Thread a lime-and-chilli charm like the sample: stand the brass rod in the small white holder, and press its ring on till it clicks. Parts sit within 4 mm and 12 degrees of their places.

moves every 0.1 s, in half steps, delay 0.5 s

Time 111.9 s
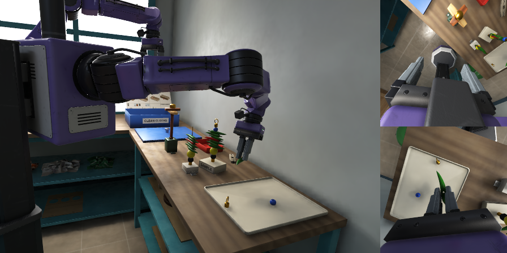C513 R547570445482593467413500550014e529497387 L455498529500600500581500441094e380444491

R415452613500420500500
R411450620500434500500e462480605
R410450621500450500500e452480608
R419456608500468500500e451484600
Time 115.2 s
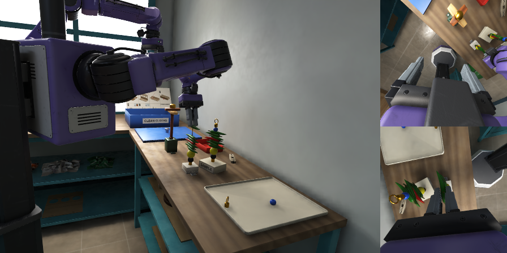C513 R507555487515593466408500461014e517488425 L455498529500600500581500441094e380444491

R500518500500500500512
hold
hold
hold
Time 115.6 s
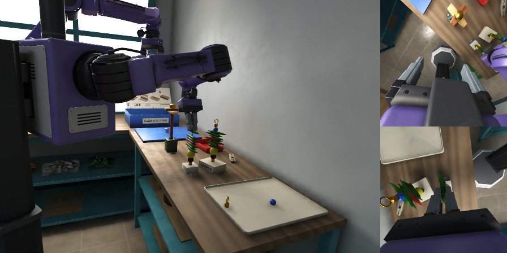C513 R507561486515593465408500461014e518493426 L455498529500600500581500441094e380444491

hold
hold
R502476494
R510456484
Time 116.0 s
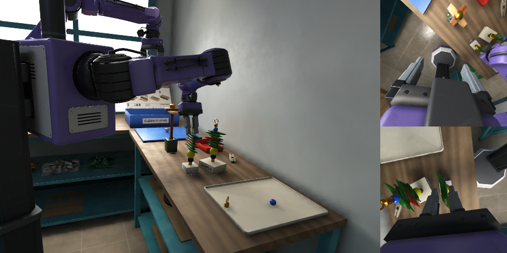C513 R507564486515593465408500461026e518494426 L455498529500600500581500441094e380444491

R533448454
R559460421500502500500e538480414
R584486391500504500500e549498381
R603512372500506500500e550520365
R615534368500506500500e543534362
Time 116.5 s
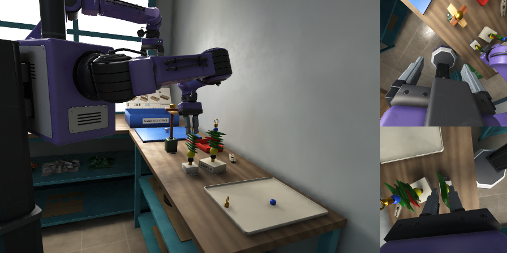C513 R508560485515593465408500460026e518493425 L455498529500600500581500441094e380444491

R621550368500508500507e532542367
R624560373498510499500e522548374
R624566377498510499500
R629570383498510499500
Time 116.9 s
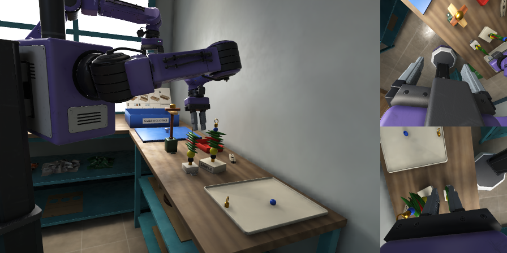C513 R520558470514593466407500462026e524491410 L455498529500600500581500441094e380444491

R632574386498510499500
R634578391498508499500
R635580396500508500500e497538448
R634584404500506500500e496538469 Le500502500
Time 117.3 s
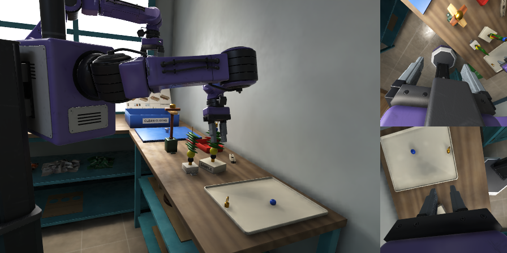C513 R537565454513593465406500466033e529497391 L455498529500600500581500441094e380444491

R629586413501506498500e498538487
R610582432
R582572452
R549548474
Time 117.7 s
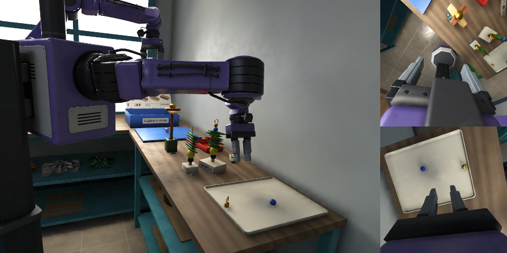C513 R557577437510593464404499471033e529503379 L455498529500600500581500441094e380444491

R525526489
hold
hold
hold
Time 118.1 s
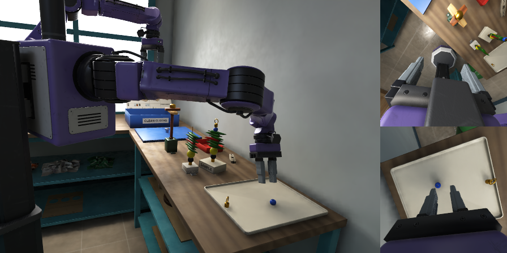C513 R576591425509593464404499474033e529508379 L455498529500600500581500441094e380444491

R500500500
R500504500
R500520500
R500540500
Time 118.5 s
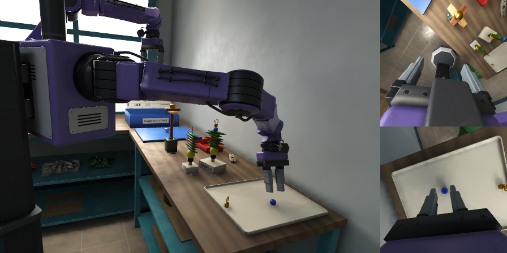C513 R578593424510593464404500473033e529510380 L455498529500600500581500441094e380444491

R499554502
R499554502
R499544502
R498530499
R498516499
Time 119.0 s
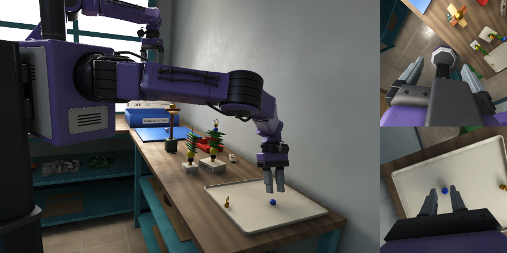C513 R578595424510593464404500473033e529510381 L455498529500600500581500441094e380444491

hold
hold
hold
R500500500500500500482
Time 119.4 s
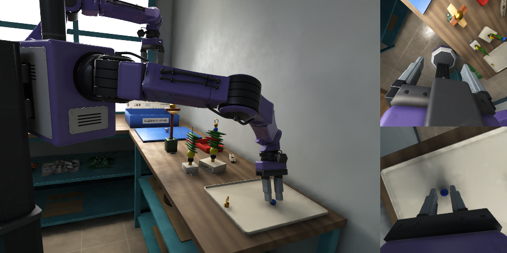C513 R578603425510593464404500473033e529513384 L455498529500600500581500441094e380444491

hold
hold
hold
hold
R500500500500500500494
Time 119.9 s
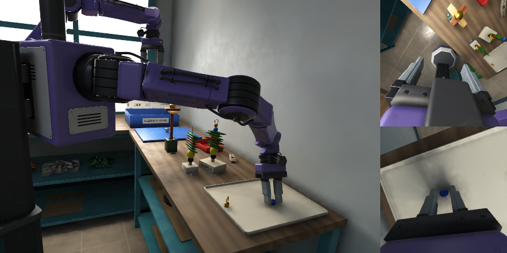C513 R578603424510593464404500473033e529513384 L455498529500600500581500441094e380444491

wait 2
R497472503
R491444508
R471410528e500472477
R448390552500504500500e499468483
R423386577500508500500
R406390595499510502500
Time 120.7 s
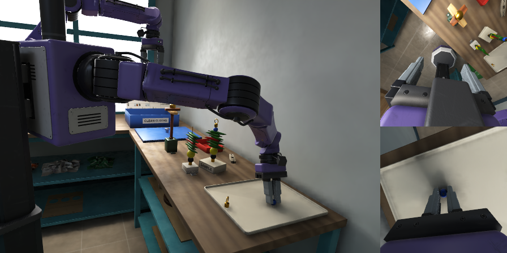C513 R578603424510593464404500473020e529513384 L455498529500600500581500441094e380445491

R396402606497514501500
R391410611497516501500
R385418613497518501500e500462576
R383422614499520502500e495460583
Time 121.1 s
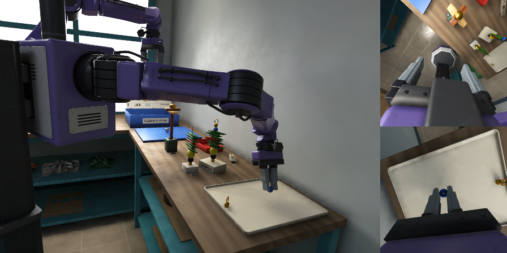C513 R570586432510593465403501475020e529508381 L455498529500600500581500441094e380444491

R382426618499520502500e489460594
R382430618500518500500e483456600
R379434619500518500500e475454605
R379434619500516500500e465452609
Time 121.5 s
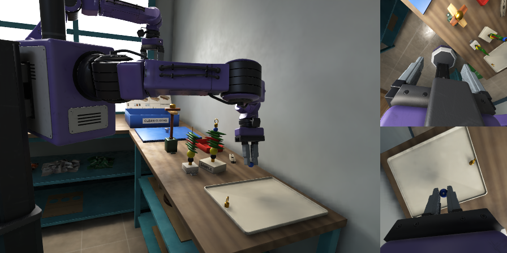C513 R556574446507593463402500482020e529502389 L455498529500600500581500441094e380444491

R382436618500514500500e458458612
R385440613500510500500
R401450597
R422462575
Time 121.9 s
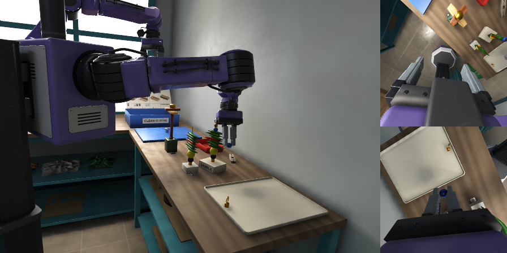C513 R535562466503593462400500493020e527495403 L455498529500600500581500441094e380444491

R450476546502502501500
hold
hold
hold
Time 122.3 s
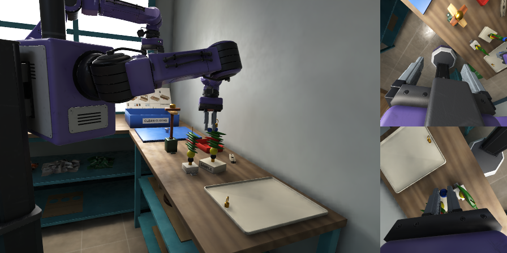C513 R520554481501592462400501498020e520489420 L455498529500600500581500441094e380444491

hold
hold
R486500497
R474502495
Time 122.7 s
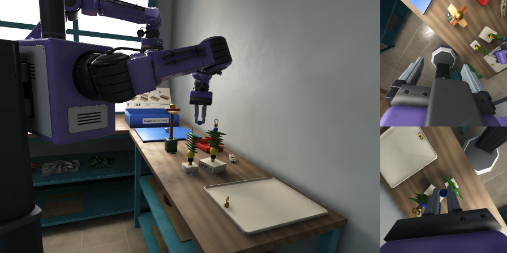C513 R514551487501593463400500499020e517487425 L455498529500600500581500441094e380444491

R464504494
R462504493e501498498
R468506495e503504499
R480506497499500502500
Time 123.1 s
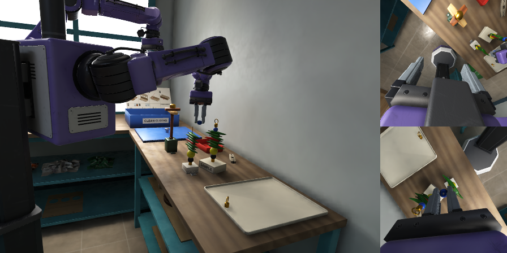C513 R513551487501593463400500499020e517486425 L455498529500600500581500441094e380444491

R490508499
R496508499
R498510499
R498510499
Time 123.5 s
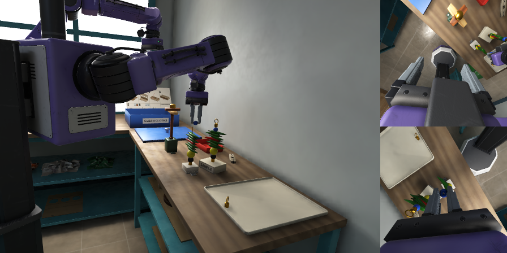C513 R508552486501593463400500499020e517486425 L455498529500600500581500441094e380444491

R500512500
R500512500
hold
hold
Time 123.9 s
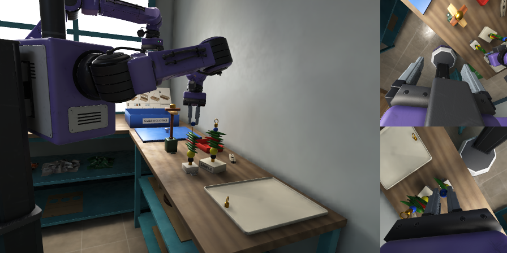C513 R507553486500593463400500499020e517487425 L455498529500600500581500441094e380444491

hold
hold
R498514499
R498526499
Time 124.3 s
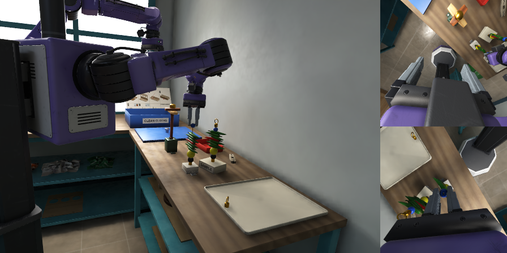C513 R507555486500593462400500499020e517488425 L455498529500600500581500441094e380444491

R500534500
R500530500
R500522500
R500514500500500500512
R500508500
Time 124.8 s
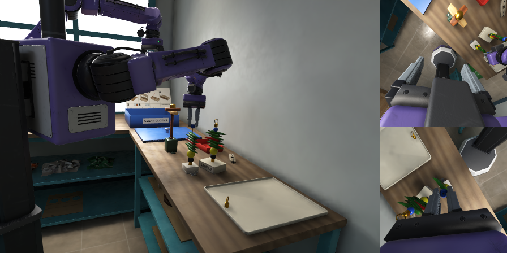C513 R507556486500593462400500499020e517488425 L455498529500600500581500441094e380444491

R500504500
hold
hold
hold
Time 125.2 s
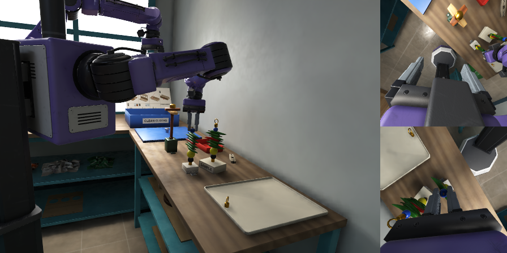C513 R507561486500593462400500499032e517490426 L455498529500600500581500441094e380444491

R501484490
R502470475e512486472
R509464437503504499500e530480430
R516474396506508500500
R530492362513516498500
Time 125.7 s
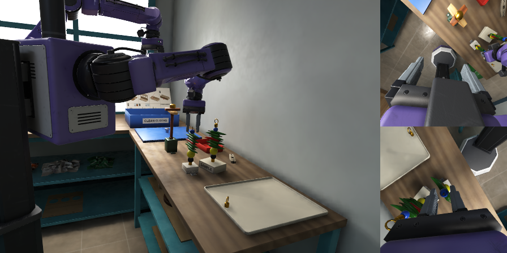C513 R507561486500593462400500499032e517491426 L455498529500600500581500441094e380444491

R540512345520524498500
R548532341524530498500e539542292
R553546345528536497493
R557560352529538495500
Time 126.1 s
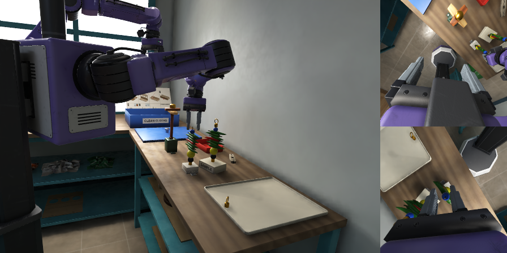C513 R508557477500593464400500501032e521488418 L455498529500600500581500441094e380444491

R561568358530538493493
R565578366528538493500
R569586371529536491500
R574598382524532491500
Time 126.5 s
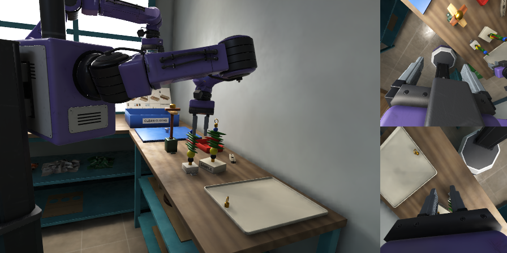C513 R516561453497597477401500516025e528492388 L455498529500600500581500441094e380444491

R573604392518526491500
R561598415
R546584440
R528556467
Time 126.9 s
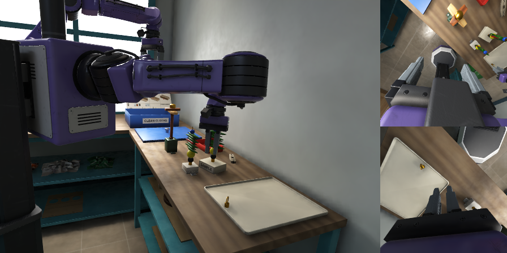C513 R527573433497600493407500536018e523504357 L455498529500600500581500441094e380444491

R514530484501502498500
hold
hold
hold
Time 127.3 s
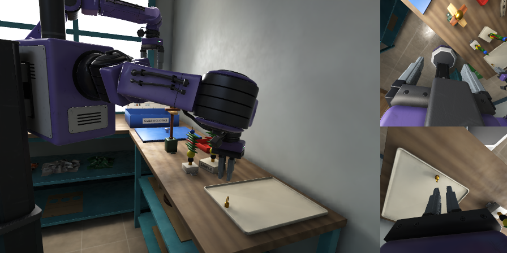C513 R535586421499600500410499544018e514511343 L455498529500600500581500441094e380444491

R500500500
R500504500
R500522500
R500540500
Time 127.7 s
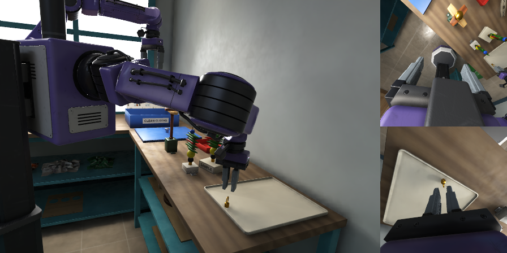C513 R537590419500600500410500544018e513512342 L455498529500600500581500441094e380444491

R500552500
R500554500
R500542500
R500530500
hold
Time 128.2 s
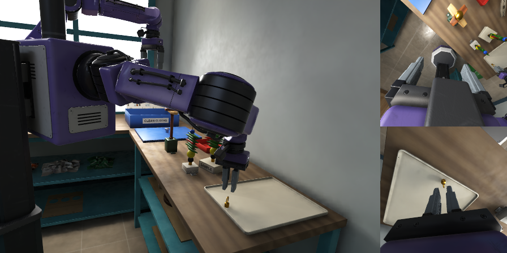C513 R537592419500600500410500545018e514511343 L455498529500600500581500441094e380444491

hold
hold
hold
R500500500500500500483
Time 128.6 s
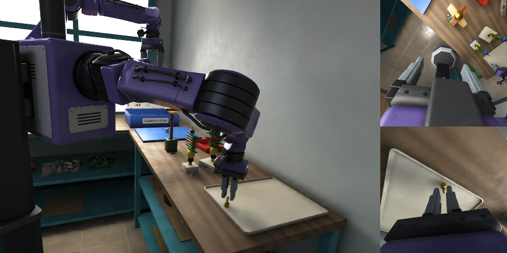C513 R537599419500600500410500545018e516511345 L455498529500600500581500441094e380444491

hold
hold
hold
hold
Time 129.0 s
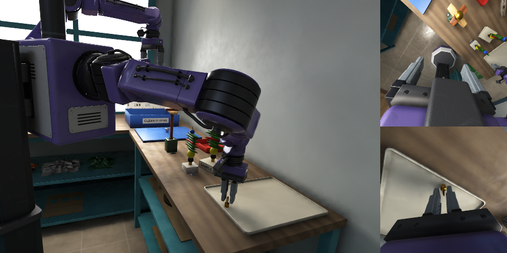C513 R537600419500600500410500545018e516511346 L455498529500600500581500441094e380444491

hold
R499470504
R496440511500498500500
R485402539500492500500
R473382567500482500500
R463378597500466500500
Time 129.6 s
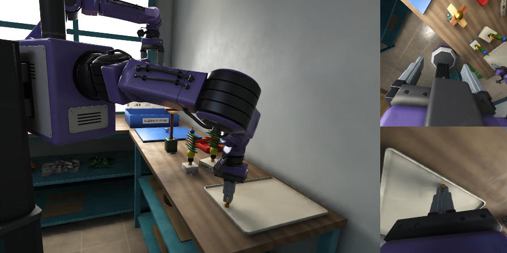C513 R537600419500600500410500545003e516511346 L455498529500600500581500441094e380444491

R459386615500452500500
R455398626500442500500
R453406632500436500500
R450412635500434500500e547442628
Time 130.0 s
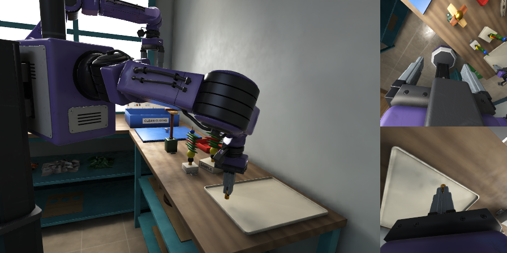C513 R535587425500600500408500540003e516510345 L455498529500600500581500441094e380444491

R447418638500432500500
R445422642500434500500
R445426644500436500500
R446426646502444501500
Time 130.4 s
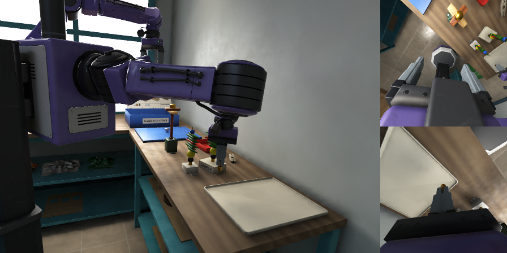C513 R528571444500600500401500511003e523503359 L455498529500600500581500441094e380444491

R446428646502454501500e491454645
R452436629502470501500
R458450604
R473468567
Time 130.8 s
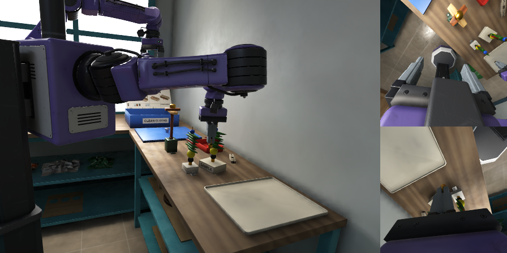C513 R521560462500600499402500481003e528494380 L455498529500600500581500441094e380444491

R486484535502498501500
hold
R501498503
hold
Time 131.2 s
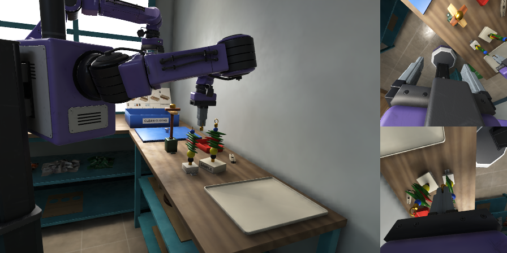C513 R513550483500600499408500461003e526487400 L455498529500600500581500441094e380444491

hold
R489500501
R480502502
R472504503
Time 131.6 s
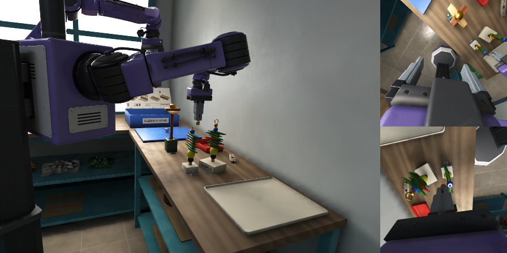C513 R512548487500600500408500460003e525486404 L455498529500600500581500441094e380444491

R471506505
R475506504
R484506503
R491506501
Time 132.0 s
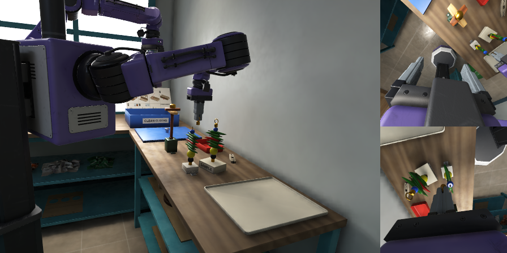C513 R511548487500600500408500460003e525486405 L455498529500600500581500441094e380444491

R496508501
R498510499
R500510500
R500510500
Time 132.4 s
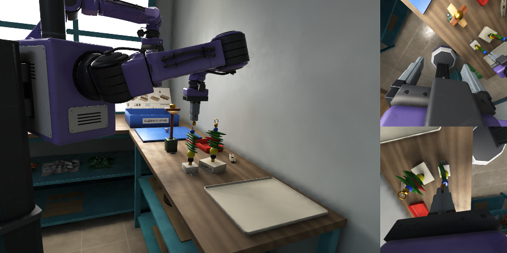C513 R507549488500600500408500460003e524485406 L455498529500600500581500441094e380444491

R500510500
R500508500
hold
hold
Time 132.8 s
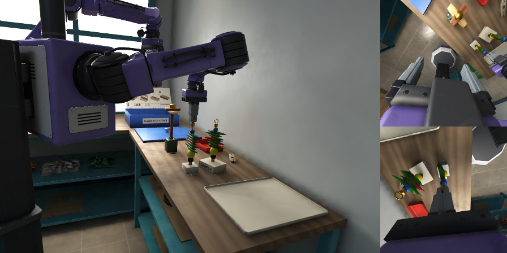C513 R506551488500600500408500461003e524486406 L455498529500600500581500441094e380444491

hold
hold
R500504500
R500508500e503508499
